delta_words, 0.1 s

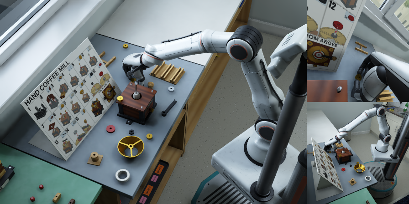R -99 1390 1375, -1 100 0, -58 -1 81, 10, tips 24 43 155, 25 88 157, 9 62 106, -14 57 94, -30 55 85. Base. Camera 1389, 0 74 67, 100 1 0

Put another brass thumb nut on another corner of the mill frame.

R right 0 close 5t500501500i501497500m500500500r500500499l500500500 B500500500
